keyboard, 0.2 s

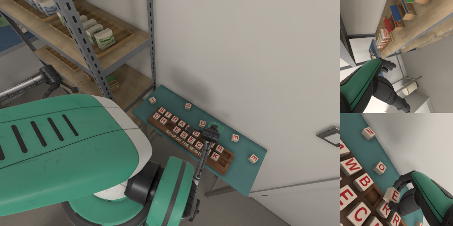R 274 798 346, 23 97 -8, 38 -1 92, 31, tips 15 24 125, 23 70 125, 7 70 125, -10 43 56, -22 42 51. L -587 659 522, -69 70 -20, 1 -27 -96, 96, tips 15 12 123, 21 -106 124, 4 -106 125, -13 -107 122, -28 -104 102. Base. Camera 879, 4 85 52, 100 -5 0

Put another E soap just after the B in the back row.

R> a21 f4 w1 e8 x15
